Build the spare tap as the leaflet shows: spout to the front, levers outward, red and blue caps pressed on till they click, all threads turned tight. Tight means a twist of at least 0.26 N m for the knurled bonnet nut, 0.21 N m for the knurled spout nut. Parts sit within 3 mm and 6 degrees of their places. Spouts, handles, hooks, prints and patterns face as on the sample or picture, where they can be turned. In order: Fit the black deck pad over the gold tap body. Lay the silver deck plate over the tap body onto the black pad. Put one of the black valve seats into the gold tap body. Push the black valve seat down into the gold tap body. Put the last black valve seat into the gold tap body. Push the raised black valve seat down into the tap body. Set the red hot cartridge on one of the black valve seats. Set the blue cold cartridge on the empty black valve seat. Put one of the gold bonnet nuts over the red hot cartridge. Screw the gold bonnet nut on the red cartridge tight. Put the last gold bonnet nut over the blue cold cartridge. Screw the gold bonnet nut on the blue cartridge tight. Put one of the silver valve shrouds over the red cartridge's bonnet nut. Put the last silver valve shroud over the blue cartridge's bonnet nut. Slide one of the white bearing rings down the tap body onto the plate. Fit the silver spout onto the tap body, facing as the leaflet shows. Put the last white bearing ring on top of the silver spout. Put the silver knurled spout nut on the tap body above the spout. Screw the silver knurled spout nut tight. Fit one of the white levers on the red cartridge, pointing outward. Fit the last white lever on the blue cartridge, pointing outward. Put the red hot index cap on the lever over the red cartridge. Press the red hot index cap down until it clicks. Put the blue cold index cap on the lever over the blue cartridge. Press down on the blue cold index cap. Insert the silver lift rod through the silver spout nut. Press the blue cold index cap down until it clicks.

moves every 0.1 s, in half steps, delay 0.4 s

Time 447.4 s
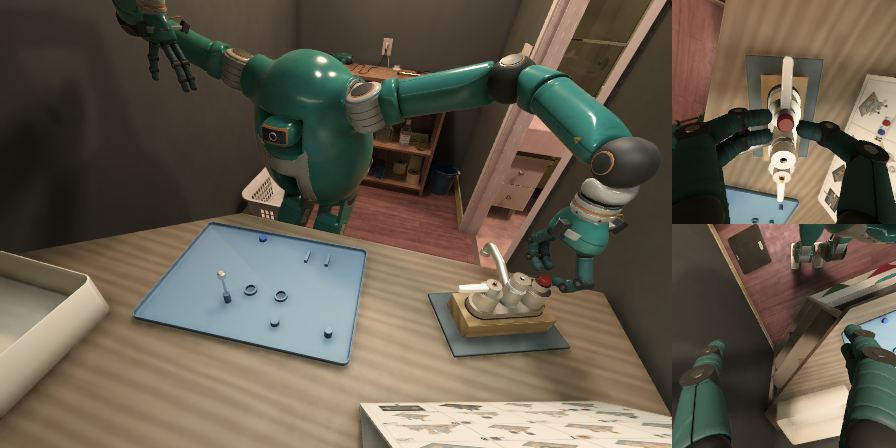C538 R397563468501600499583498444126t500425646i512574647m488574647e356535522 L609605345502600498511498401023t500521630i512481630m488481631e598537420

L500512500
L501516502
L499518503
L499522503t500501503
L499524503t500501504
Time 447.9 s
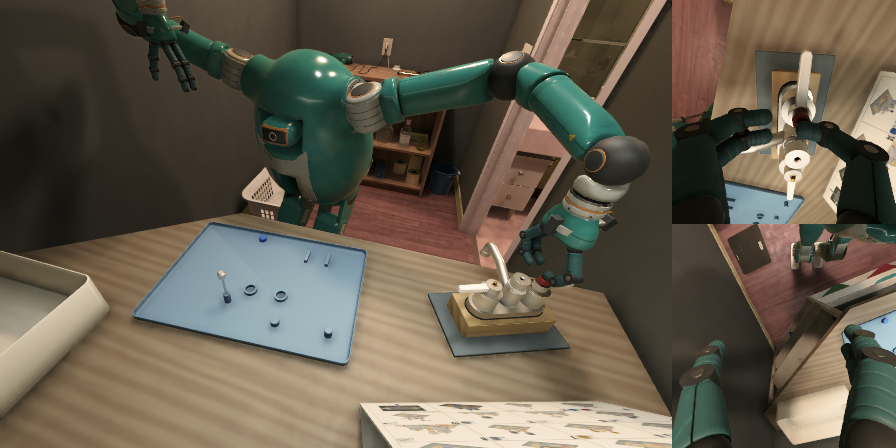C538 R397563468501600499583498444126t500425646i512574647m488574647e356535522 L608607349500600499511499401022t500520628i512481630m488481631e599537423

L500524504t500502505
L500524504t500502506
Lt500503507
Lt500503508
L499522506
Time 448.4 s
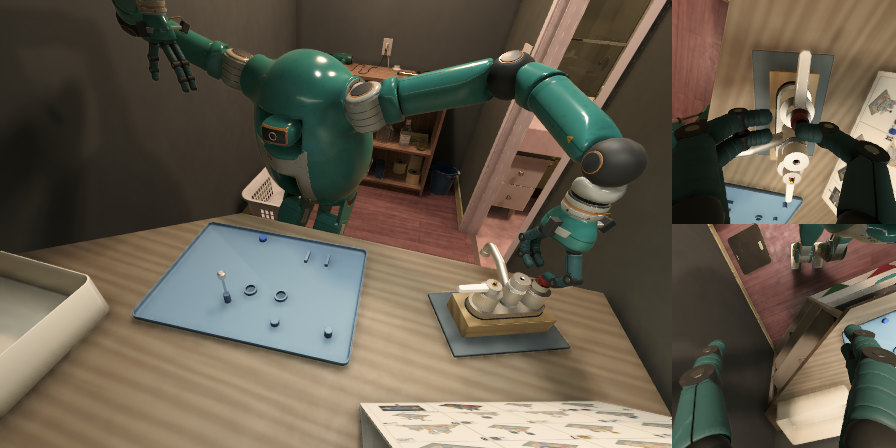C538 R396563468501600499583498444126t500425646i512574647m488574647e356535522 L608608348500600498511498401021t500519625i512481630m488481631e599537423

L499520506t500504508
L499502506t500504508e501508497
L499480506t500507508i500498500m500498500
L498450501t500506506
L497424502503502501500t500503501m500498500
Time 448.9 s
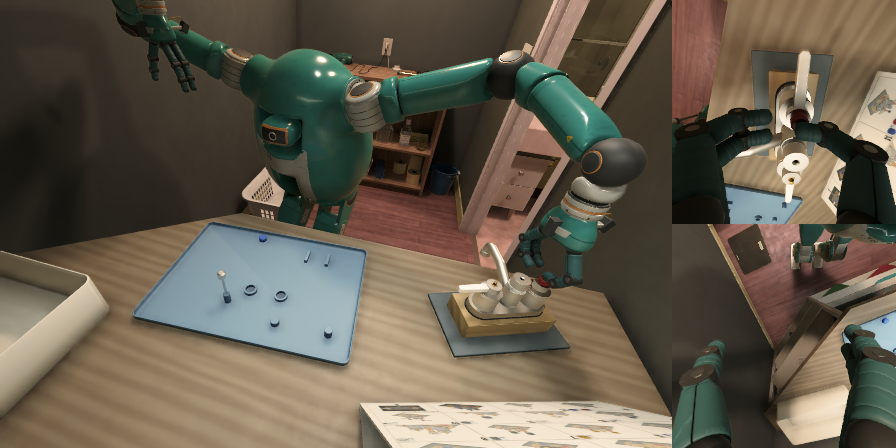C538 R396563468501600499583498444126t500425646i512574647m488574647e355535522 L608608348500600497511497401021t500519627i512481630m488481631e599537423

L478424510502512499500t500498496
L453442516500524500500t500497495
L430478521500532500500e509498525
L415510526500536500500e511502524
L411522531501536502500t500500499e507500522
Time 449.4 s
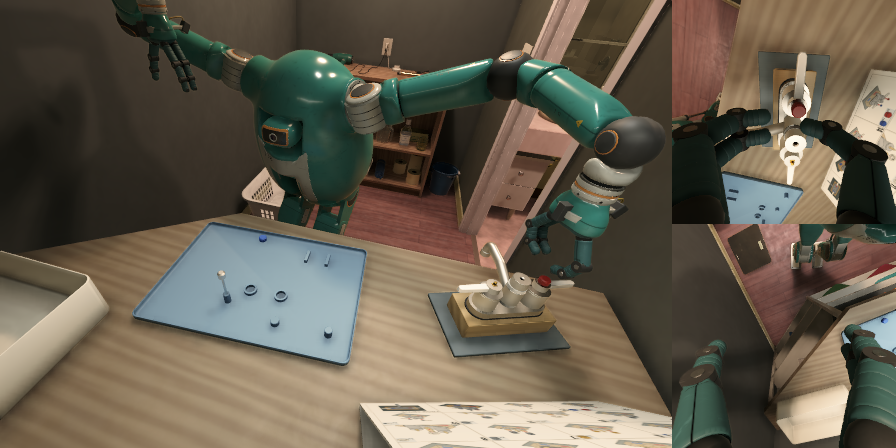C538 R397562468501600499583498444126t500425646i512574647m488574647e355536522 L608597349500600500510500401030t500526635i512479630m488479631e599536424

L408524531501536502500e504500514
L406524532500538500500e503502508
L408524531500538500500e500502500
L408524531501536502500e499504491
L408522531501536502500e497504485
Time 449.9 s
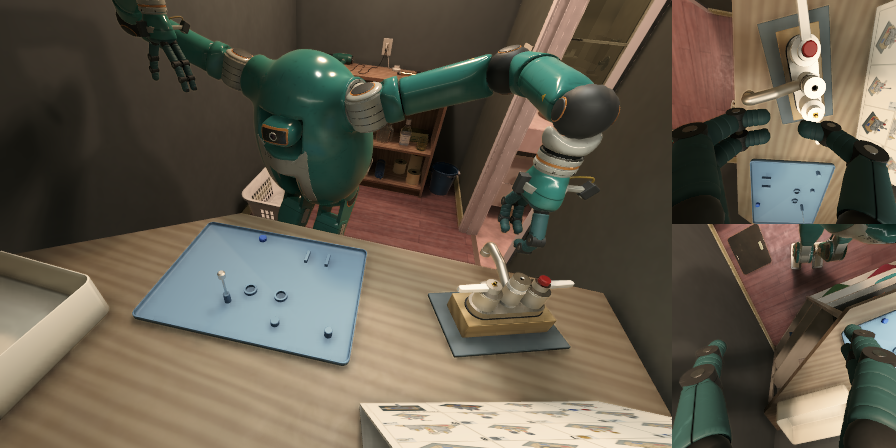C538 R397562468501600499583498444126t500425646i512574647m488574647e355535522 L589593355500600499481499402027t500523630i512479630m488479631e601535430

L408524531501538502500e496504479
L408524531501538502500e492506469
L408522531501536502500e491508463
L408524531500536500500
L408524531500536500500
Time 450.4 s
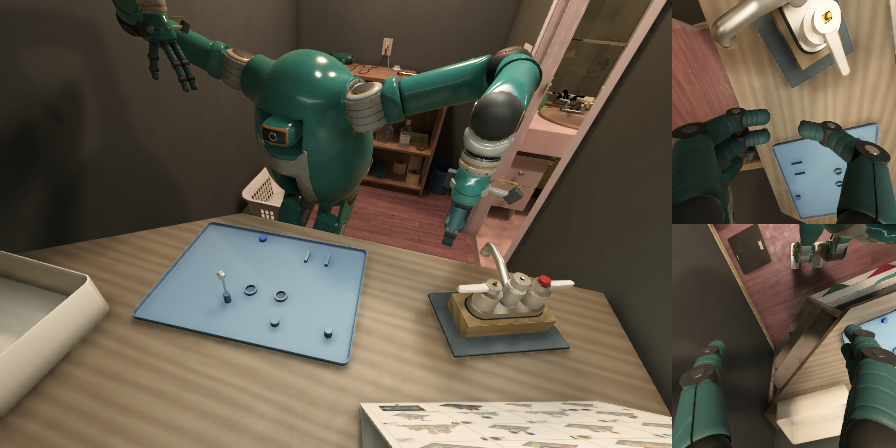C538 R397562468501600499583498444126t500425646i512574647m488574647e355535522 L564599364500600499449500414027t500523629i512479630m488479631e601535430

L408524531501536502500
L408524531501538502500
L408524531500538500500
L408524531500536500500
L408522531501536502500
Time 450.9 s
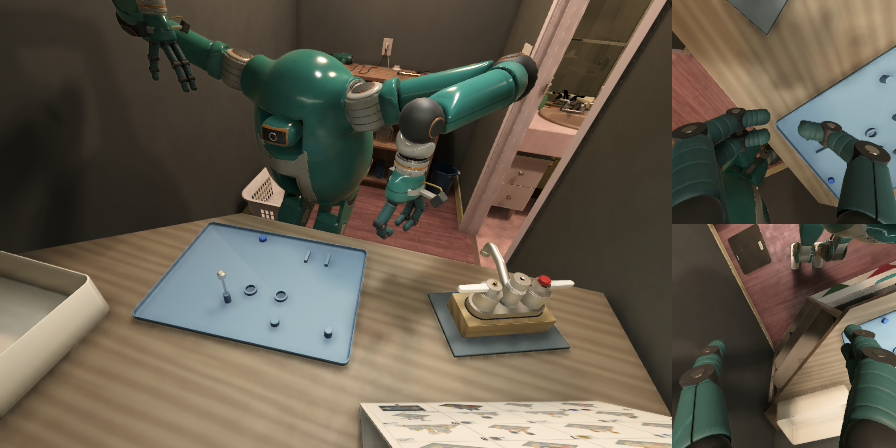C538 R397563468501600499583498444126t500425646i512574647m488574647e355535522 L539605373500600499422500437027t500523629i512479630m488479631e598537419

L409522532501536502500
L409524532500536500500
L408524531500536500500e418526427
L408522531501538502500e410524434
L408522531501538502500e403524441
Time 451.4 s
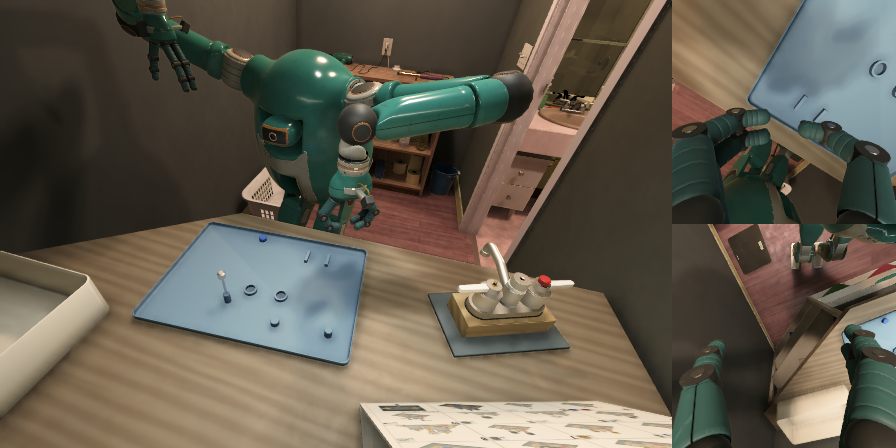C538 R397562468501600499583498444126t500425646i512574647m488574647e355535522 L514612381500600500405500468027t500523629i512479630m488479631e586542398

L408524531500536500500
L408522531498536501500
L411522531500536500500
L420524530500532500500
L432526524501528502500
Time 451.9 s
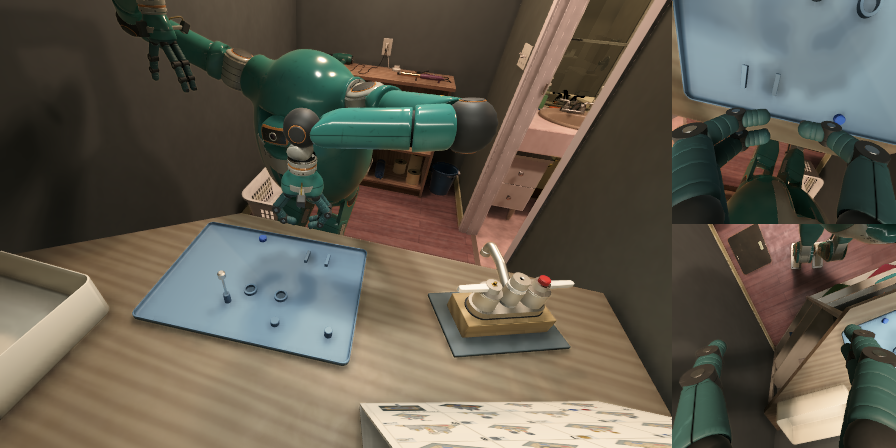C538 R397563468501600499583499444126t500425646i512574647m488574647e355535522 L489618390500600501400500503027t500523629i512479630m488479631e562550378

L455528515501522502500
L477530508500514500500
L492520503498506501500
hold
hold
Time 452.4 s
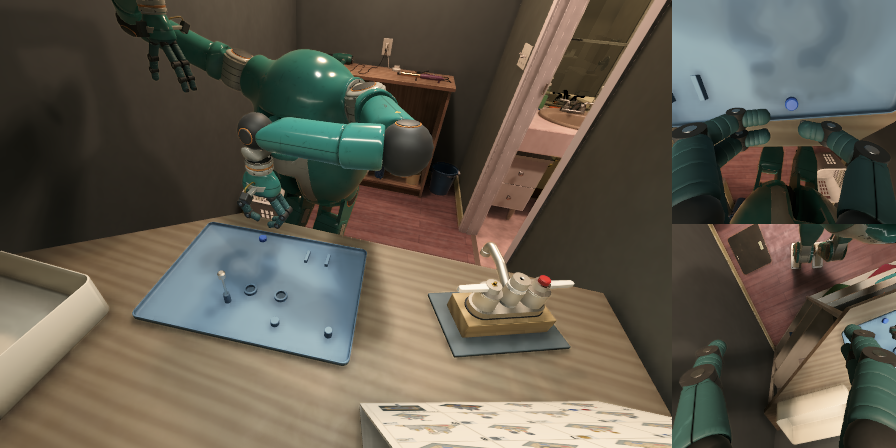C538 R397562468501600499583498444126t500425646i512574647m488574647e355535522 L466624398501600500406500534027t500523629i512479630m488479631e535558370

hold
hold
L504514500
L508528497
L509538496
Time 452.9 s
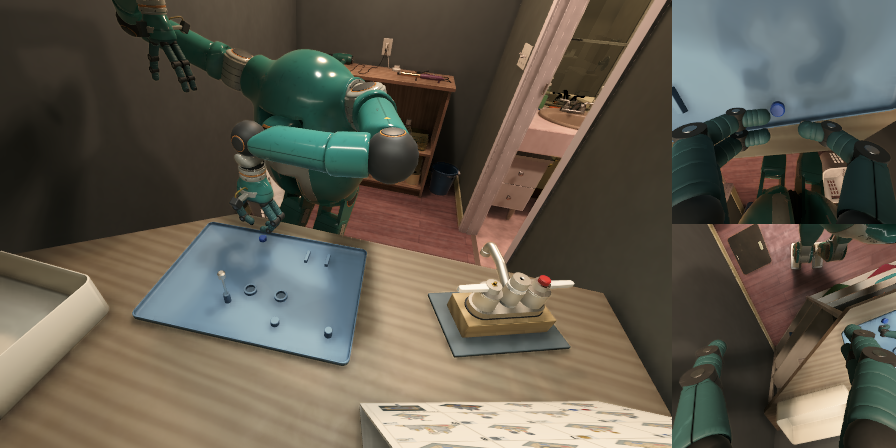C538 R397562468501600499583498444126t500425646i512574647m488574647e355535522 L463628399500600500408500540027t500523629i512479630m488479631e531561370

L508538497
L504532500e502512499
L500522500e496506500
L498512501
hold
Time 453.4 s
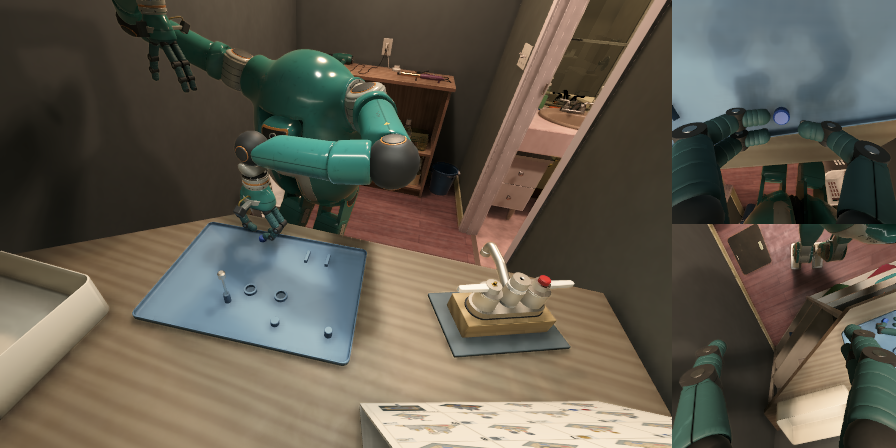C538 R397563468501600499583498444126t500425646i512574647m488574647e355535522 L464635399500600500408500540027t500523629i512479630m488479631e533564370

hold
Lt500496500i500504500m500504500
Lt500495500i500505500m500505500
Lm500505500
Lt500497500i500505500m500505500
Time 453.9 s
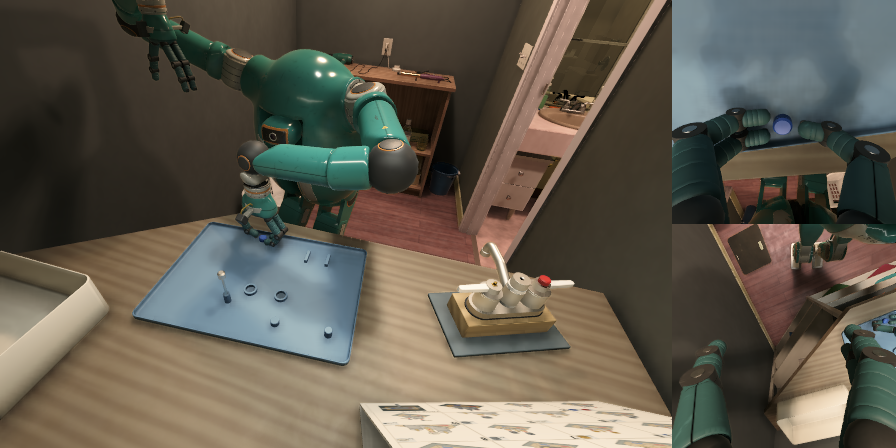C538 R397563468501600499583498444126t500425646i512574647m488574647e355535522 L465639399500600500408500540027t500523629i512479630m488479631e532566370

Lt500497500i500505500m500505500
Lt500497500i500505500m500505500
Lt500501500i500500501m500505500
Li500499500m500505500
Lt500499499i500501499m500500499
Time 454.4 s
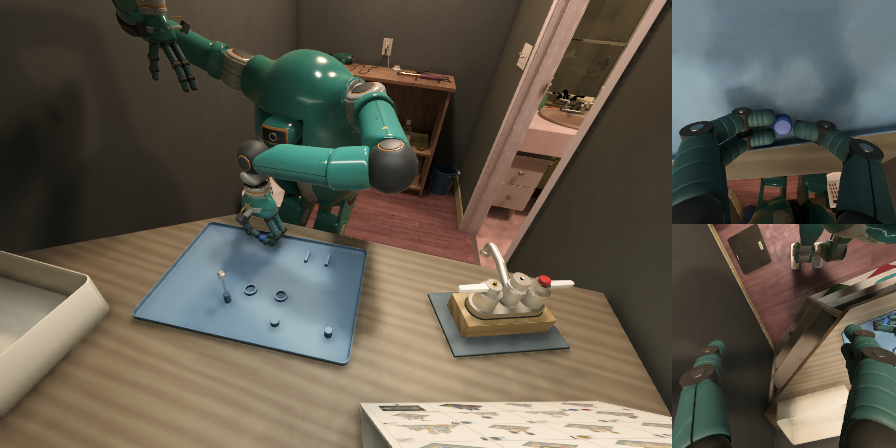C538 R397563468501600499583498444126t500425646i512574647m488574647e355535522 L465639399500600500408500540016t500518629i512485630m488485631e532566370

Lt500496498i500503498m500500498
Li500503499m500500499
L500498500t500498499
L500496500t500498499
L500492500i500503499m500502499
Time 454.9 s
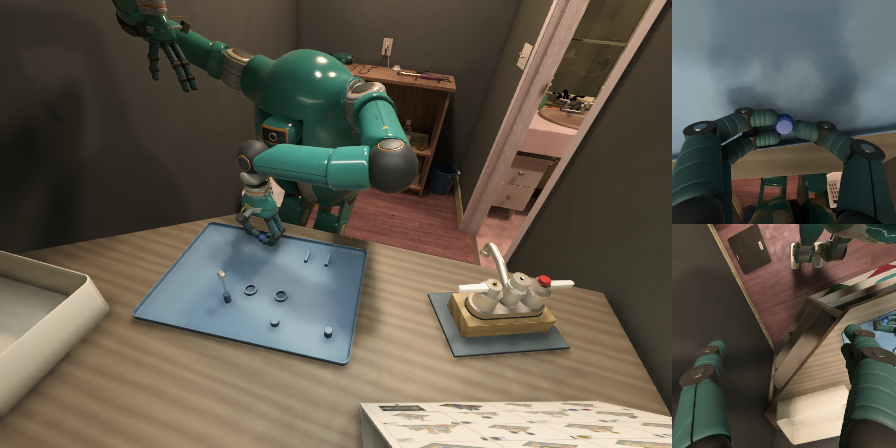C538 R397563468501600499583498444126t500425646i512574647m488574647e355535522 L465639399500600500408500540013t500518629i512486631m488489631e532566370

L500490500
L500488500t500497499
L500484500i500504499
L500478500
L500476500t500496499m500503500
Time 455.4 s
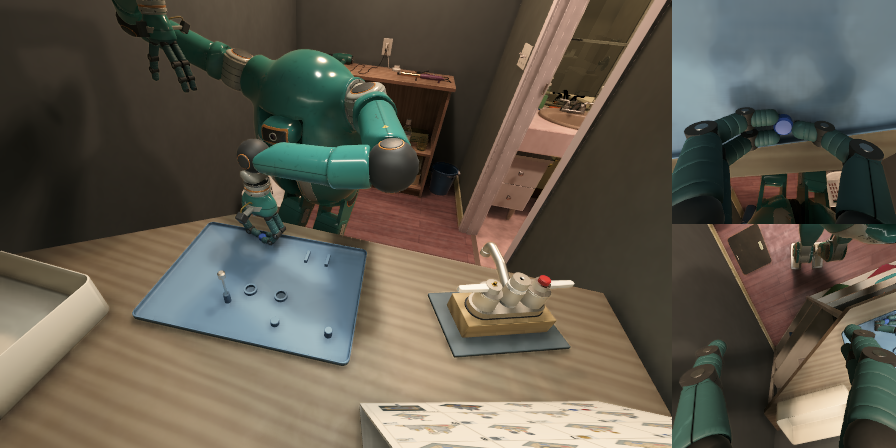C538 R397563468501600499583498444126t500425646i512574647m488574647e355535522 L465638399500600500408500540012t500516629i512487631m488489630e533566370

L500484500i500504498
hold
Lm500502498
hold
hold
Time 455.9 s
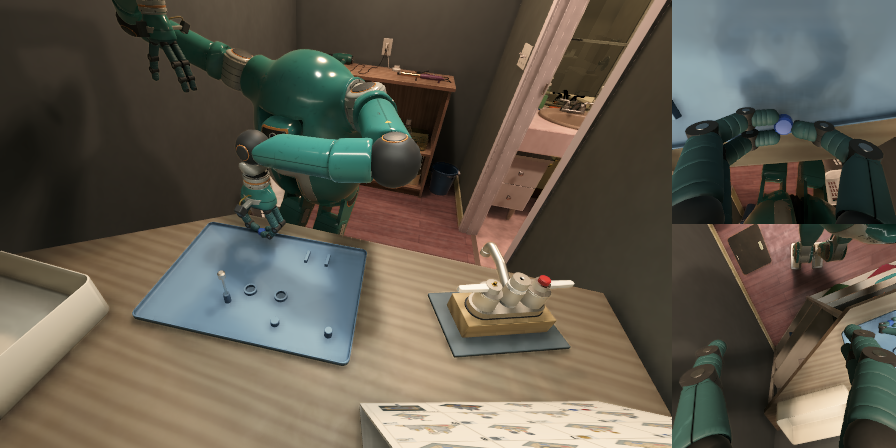C538 R397562468501600499583498444126t500425646i512574647m488574647e355535522 L465632399500600500408500540011t500516629i512487631m488489631e533563370

L510484494500492500500t500497498m500502499
L523468488500482500500
L545464478501474502500
L564472471502468499500
L576476466502464499500
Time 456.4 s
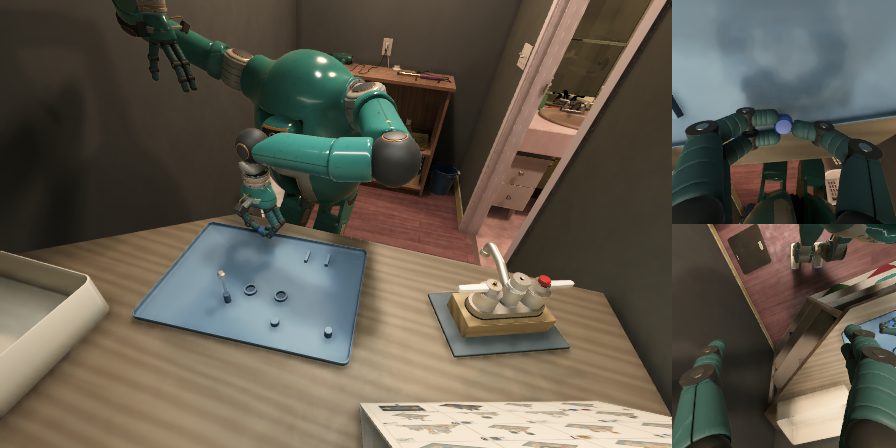C538 R397563468501600499583498444126t500425646i512574647m488574647e355535522 L465632399500600500408500539011t500516630i512487631m488489630e533563370

L576476463500462500500
L576478463499462498500e586468535
L576478463499464498500e581466541
L576476463500464500500
L577478465502464499500
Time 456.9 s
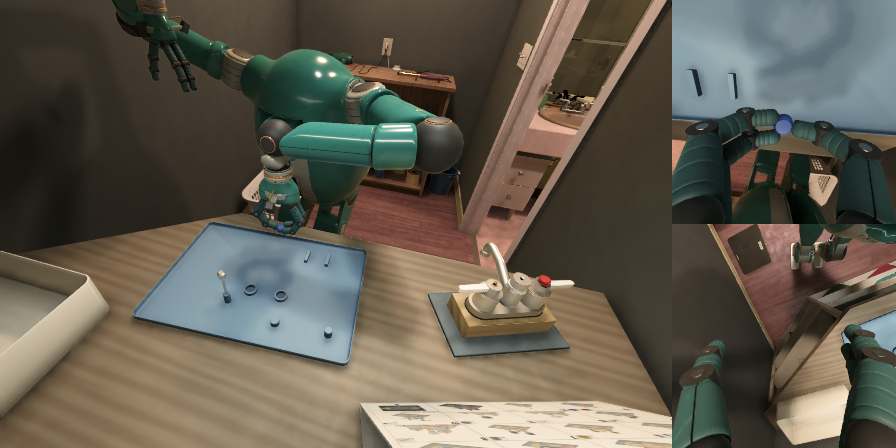C538 R397563468501600499583498444126t500425646i512574647m488574647e355535522 L480624391500600500401500512011t500516629i512487631m488489630e550556373

L576476463499464498500
L576478463499462498500i500505497
L576476463499462498500
L576476463499464498500
L576478463500464500500
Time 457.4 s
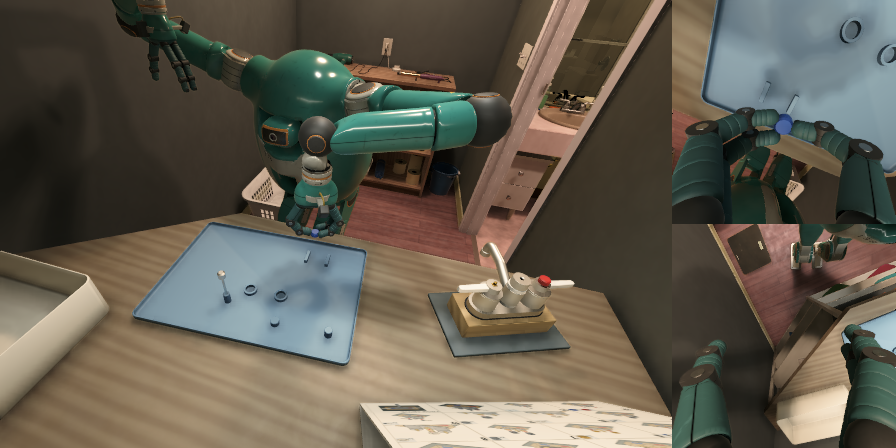C538 R397562468501600499583498444126t500425646i512574647m488574647e355536522 L501617381500600500403500477011t500516629i512487631m488489630e573548385

L576478463500464500500t500496498
L576478463499464498500
L576476463499462498500
L576476466499462498500
L576478466501464497500
